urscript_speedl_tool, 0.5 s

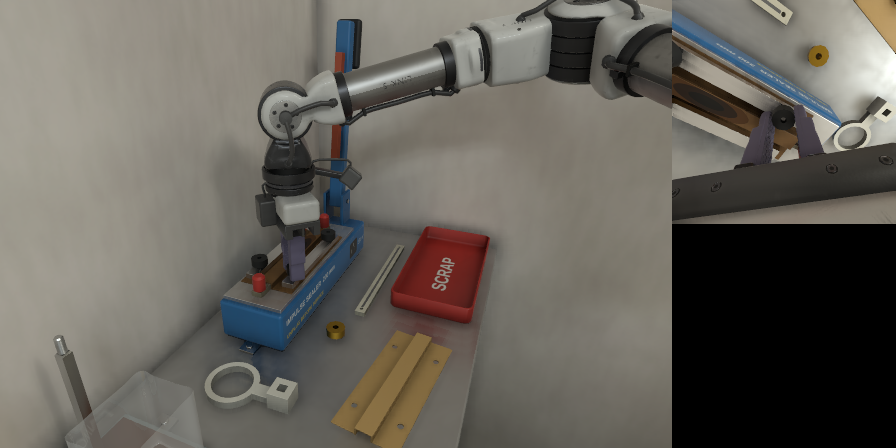R -62 333 558, 0 100 0, 37 0 -93, 24. Base. Camera 428, 0 43 90, 100 0 0

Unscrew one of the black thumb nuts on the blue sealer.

speedl(in_tool([0.001, 0.001, 0.000, 0.00, 0.00, -2.16]), a=5)
rq_move(222)
set_base([0.000, 0.000, 0.000])
